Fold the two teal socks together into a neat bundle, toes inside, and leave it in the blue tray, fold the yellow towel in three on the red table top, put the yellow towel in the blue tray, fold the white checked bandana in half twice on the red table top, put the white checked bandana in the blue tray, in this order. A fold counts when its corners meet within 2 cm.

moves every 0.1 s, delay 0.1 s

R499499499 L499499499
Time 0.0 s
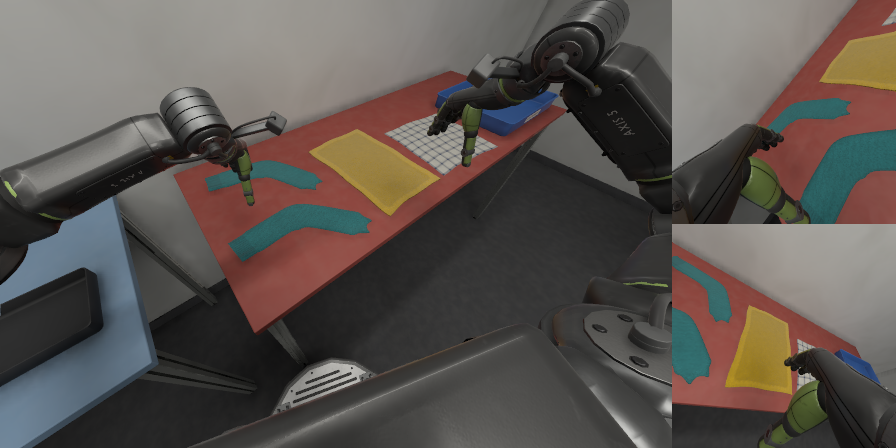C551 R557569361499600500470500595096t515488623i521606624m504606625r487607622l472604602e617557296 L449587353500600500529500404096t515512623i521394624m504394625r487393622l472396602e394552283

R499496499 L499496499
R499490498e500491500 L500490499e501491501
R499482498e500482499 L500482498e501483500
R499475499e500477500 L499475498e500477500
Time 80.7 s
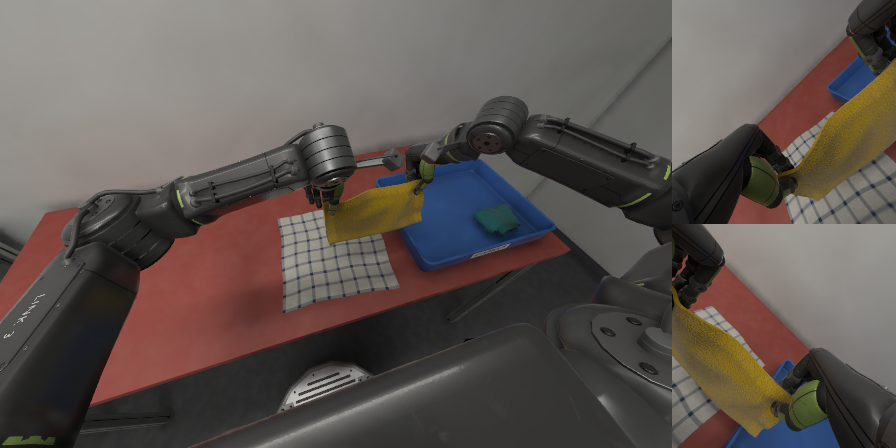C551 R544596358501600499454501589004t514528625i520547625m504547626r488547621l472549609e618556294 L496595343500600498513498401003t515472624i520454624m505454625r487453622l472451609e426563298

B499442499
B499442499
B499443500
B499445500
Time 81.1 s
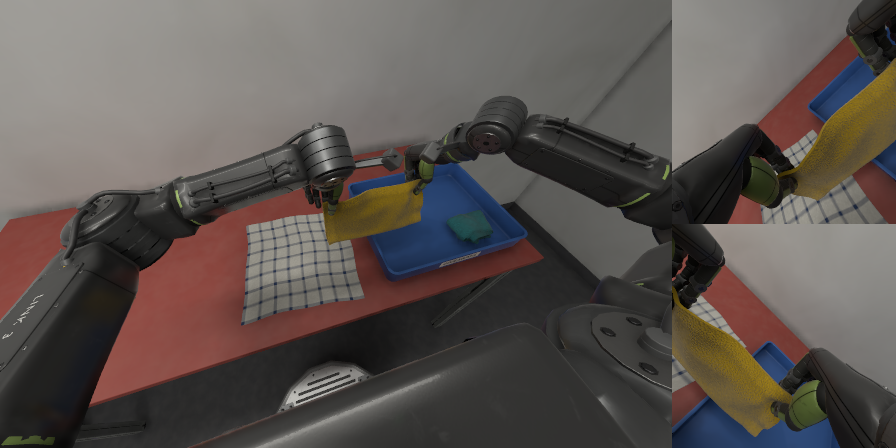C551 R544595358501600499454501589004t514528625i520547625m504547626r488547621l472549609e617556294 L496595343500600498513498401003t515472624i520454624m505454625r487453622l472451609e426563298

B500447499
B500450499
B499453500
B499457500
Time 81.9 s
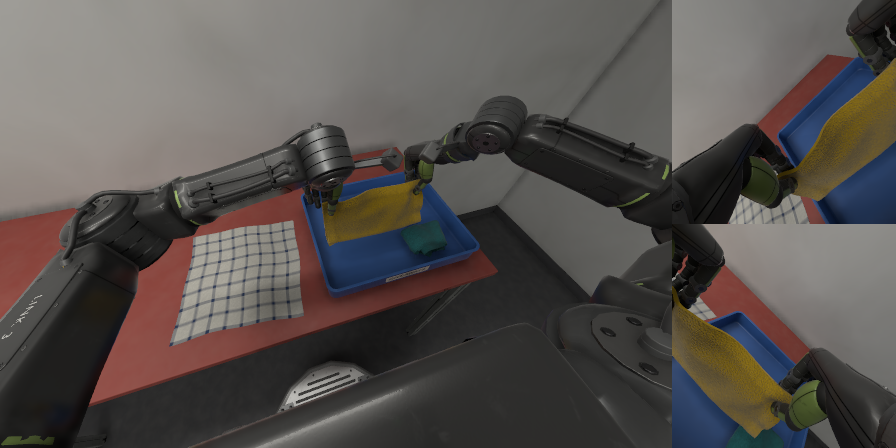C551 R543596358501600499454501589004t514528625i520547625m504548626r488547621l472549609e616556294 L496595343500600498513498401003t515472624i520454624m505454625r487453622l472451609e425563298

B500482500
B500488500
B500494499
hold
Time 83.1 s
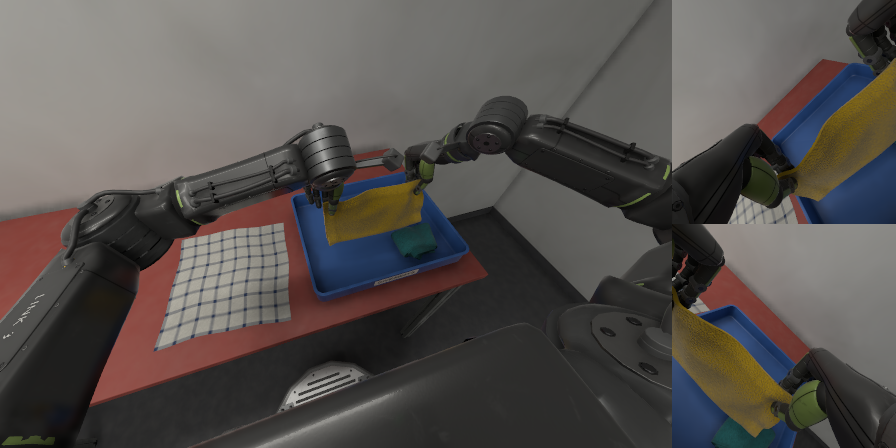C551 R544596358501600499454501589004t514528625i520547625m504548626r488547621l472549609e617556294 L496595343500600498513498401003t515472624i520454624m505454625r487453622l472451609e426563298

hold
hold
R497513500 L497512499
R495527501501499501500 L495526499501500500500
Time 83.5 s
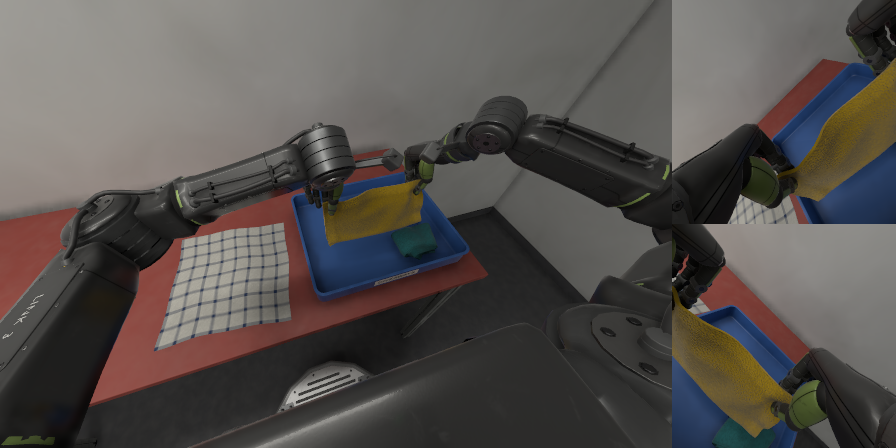C551 R543598359501600499454501589004t514528625i520547625m504548626r488547621l472549609e617557294 L496597344500600498513499401003t515472624i520454624m505454625r487453622l472451609e425564298

R494535503 L493534502
R494536507 L494535506501500500500
R493534513 L493534511
R493531518 L493532517e501512497
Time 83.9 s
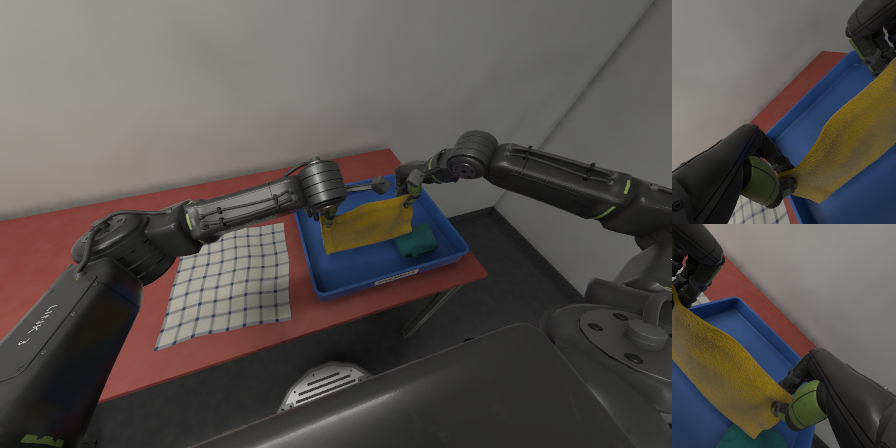C551 R541613362500600500453500589004t514528625i520547625m504548626r488547621l472549609e615562297 L493612347500600500513500401003t515472624i520454624m505454625r487453622l472451609e423573295

R492528522 L492528522e502508498
R491525526 L491525525e503508498
R490524527 L490524527e506508499
R490523527 L489524527e509508500
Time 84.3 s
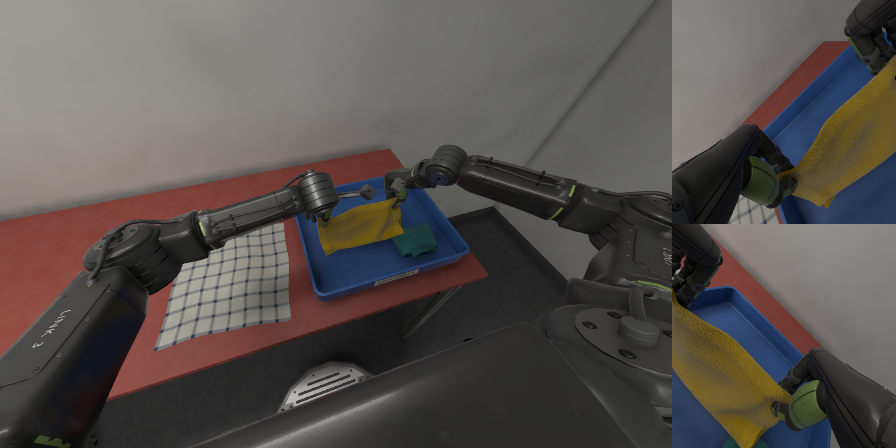C551 R537626373500600499453501588004t514528625i520547625m504548626r488547621l472549609e608569304 L490625358500600499513499401003t515472624i520454624m505454625r487453622l472451609e425576294

R490522528 L489523527e511507500
R490523528 L490523528e515507501
R491523527 L491524527e517507501
R491523526 L490524525e518506501
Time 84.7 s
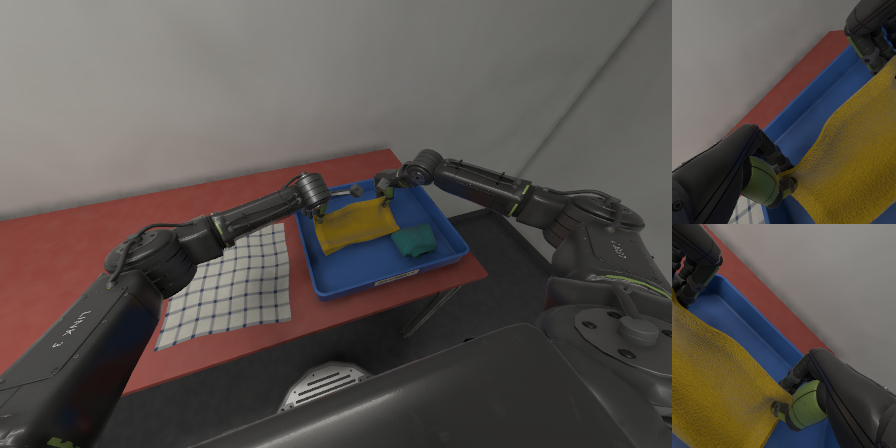C551 R533637386500600499453501588004t514528625i520547625m504548626r488547621l472549609e598576311 L486636371500600499513499401003t515472624i520454624m505454625r487453622l472451609e431579295

R493520520 L492520519
R495516514 L495516513
R497508506 L497508506
L499501501
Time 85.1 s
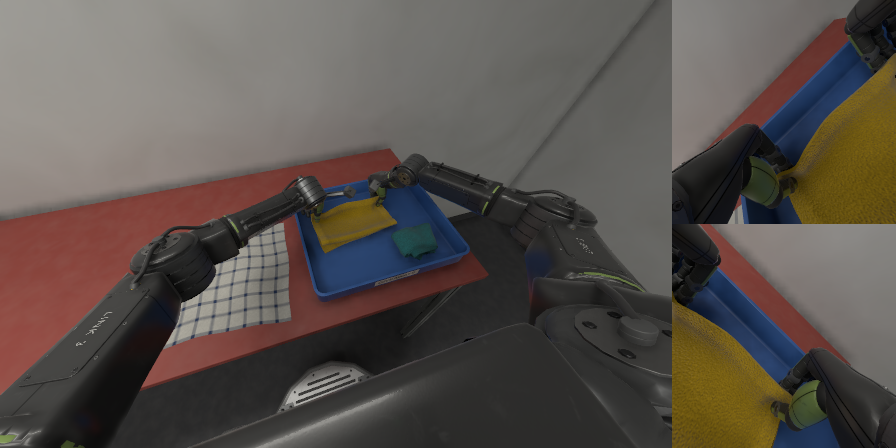C551 R531645393500600499453501588004t514528625i520548625m504548626r488547621l472549609e591580314 L483643377500600499513499401003t515472624i520454624m505453626r487453622l472451609e436581294

R500499498501500500500
R500499499
L499499499
hold
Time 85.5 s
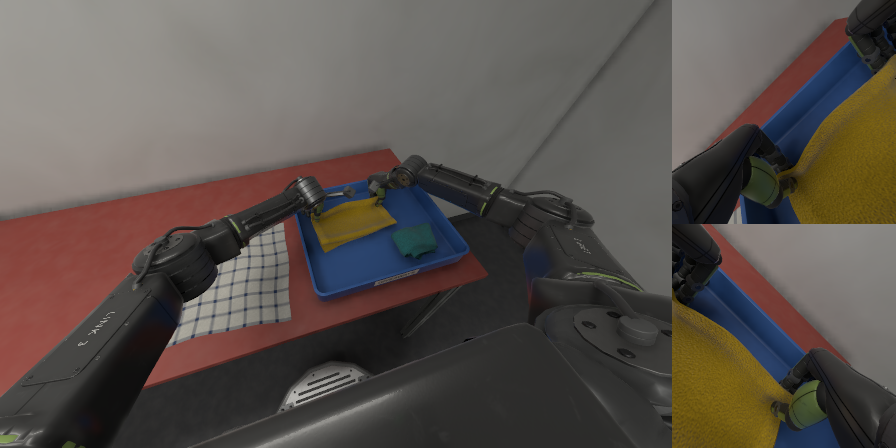C551 R531645393500600500453500588004t514528625i520548625m504548626r488547621l472549609e591580315 L483643378500600500513500401003t515472624i520454624m505453626r487453622l472451609e436581295

hold
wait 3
R499497499t502516495i500494497m500498498r499504501l499503501 L499497499t502484496i500503499m500500499r500497501l499497501
R499495499t501504499i501511502m499513501r499516502l497513502 L499496499t501497499i501487503m499487501r499488501l498487502
R499494499t501490500i501527502m499529502r499526502l499525501 L499495499t500510500i501475503m499470502r498472501l499475501
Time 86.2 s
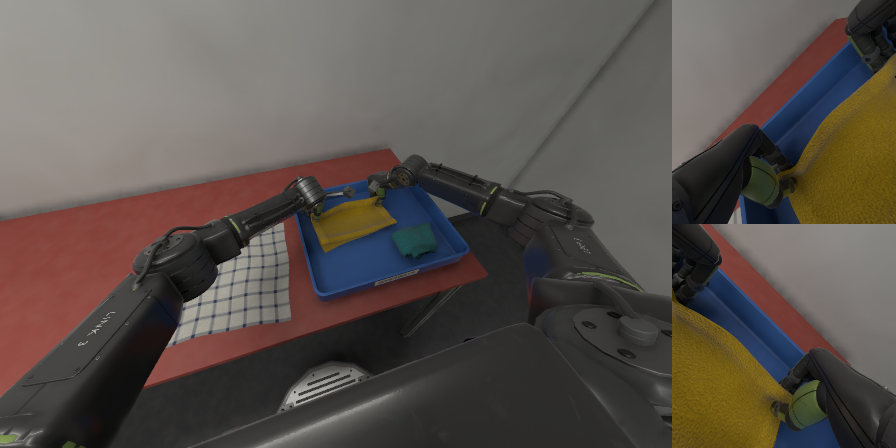C551 R531644393500600500453500588005t514528624i520548625m504549626r487549622l471551610e591580315 L483643378500600500513500401004t515472624i520453625m505452626r487451622l471449610e436581295

R499494499t501486500i500530501m500528500r500524500l501526500 L499494500t500515501i501470501m500471500r499472500l501477500
R499495500t500485500i500524497r501514498 L499494500t500515501i500477498m500481499r501481499l501484499
R500495500t500493500i500511498r501509498l502510498 L500494499t500507500m500493498r502492499l502491499
R499494499 L499494499i500496499l501494499
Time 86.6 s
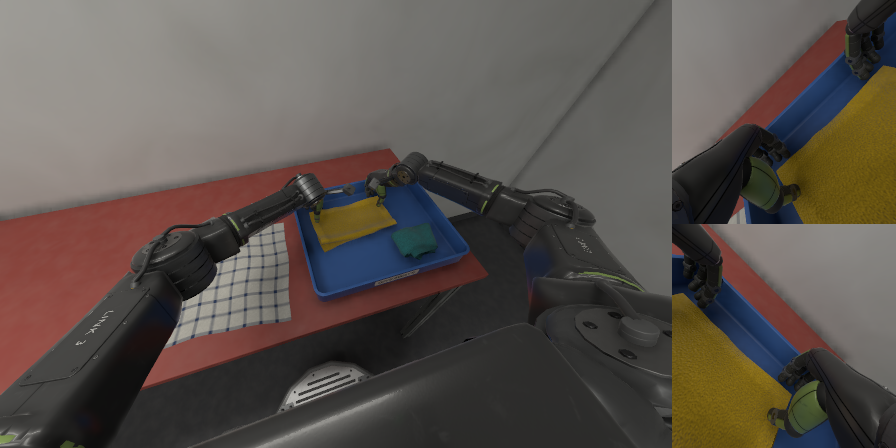C551 R531642394500600500453500588048t515515624i521578625m504578626r487575622l471578610e592579315 L483641378500600500513500401047t515485625i521423626m504422626r487422622l471423610e436580295

R499492499r500504500 L499492499l501496499
R499481499 L499482499
R499467498 L498469498
R495457495e505482503 L494458495e485480504
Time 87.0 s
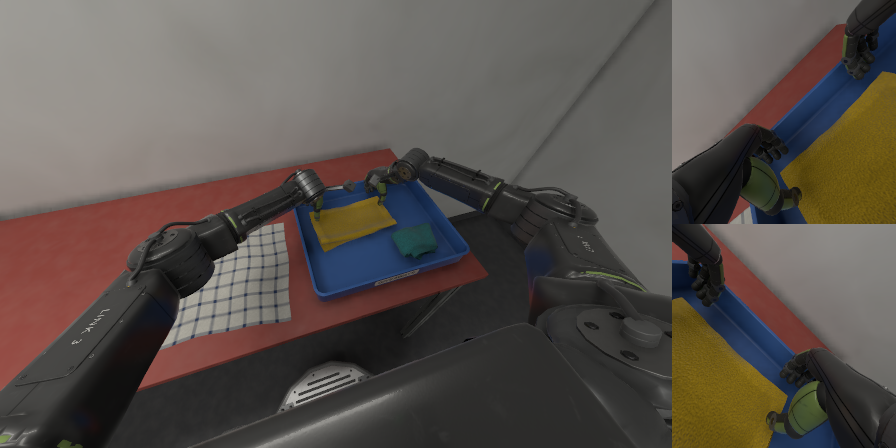C551 R531636394500600500453500588050t515514624i521580625m504579626r487580622l472582609e593577315 L483635378500600500513500401050t515486624i521421625m504421625r488421622l472418609e434577296

R490457489500501500500 L488456490e477475503
R480471480500503500500 L474471481500499500500e465486496
R470488473500504500500 L462488473500498500500e455497488
R465497469499504499500 L456498469e451503481
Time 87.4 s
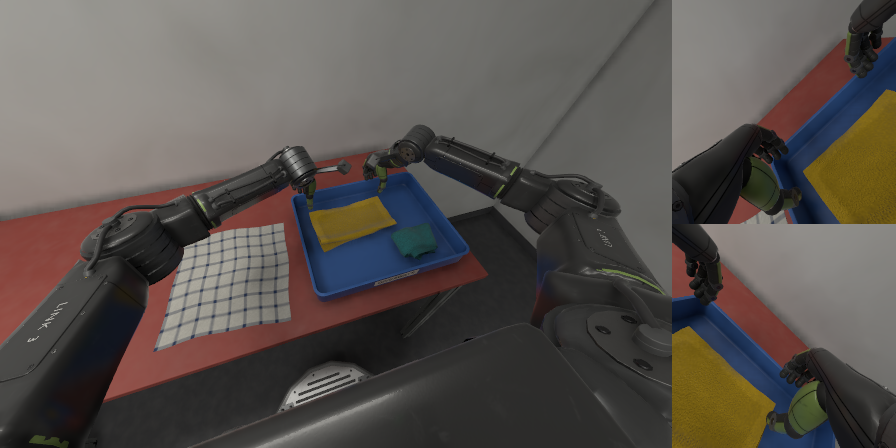C551 R525622388500600501456499590050t515514624i521580625m504579626r487580622l472582609e593572316 L475621373500600501514501401050t515486624i521421625m504421625r488421622l472418609e418571294

R464500468499504500500 L456501468500499499500e453502478
R465501468500504500500 L456502468
R466502468500504500500 L457501469499499500500
R466501469500504500500 L457501469499498500500
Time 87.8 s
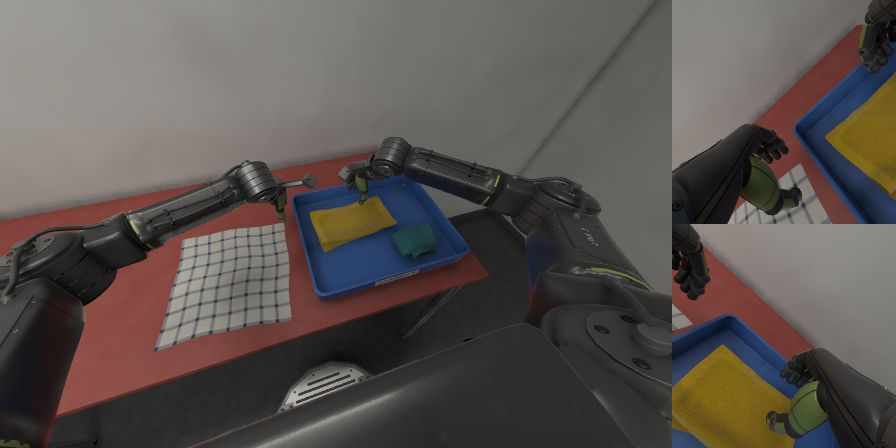C551 R510623375500600501462500592050t515514624i521580625m504579626r487580622l472582609e588576319 L456621360500600501516501401050t515486624i521421625m504421625r488421622l472418609e398572283

R466500469499504500500 L457501468
R466500468499505500500 L457501469499499500500e466497466
R465501468500505500500 L457501469499499500500e468494464
R466501469500504500500 L457501469500499500500e470493461
